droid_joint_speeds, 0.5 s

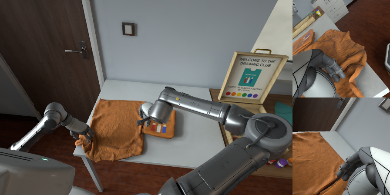R joints 93 77 -89 123 -111 45 -128, 547 -171 192, 8 4 -100, 89 45 9, 41, tips 14 22 134, 25 79 136, 6 80 135, -11 80 131. L joints 21 38 -20 130 74 -94 -28, 475 172 33, 0 4 -100, -4 100 4, 46, tips 14 -20 134, 25 -82 136, 7 -83 135, -11 -82 131. Torso joints 633. Base. Camera 25 -223 863, 71 7 -70, 13 -99 4

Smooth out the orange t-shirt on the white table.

[0.00, 0.00, 0.00, 0.00, 0.00, 0.00, 0.00, 0.60, 0.000, 0.000, 0.000, 0.000, 0.000, 0.000, 0.000, 0.000, 0.000, 0.000, 0.000, 0.000, -0.02, 0.09, 0.12, -0.05, 0.14, 0.01, -0.09, 0.60, 0.003, -0.003, 0.000, 0.000, 0.012, 0.000, 0.000, 0.013, -0.001, 0.000, 0.005, 0.000, 0.000, 0.000, 0.000, 0.000]
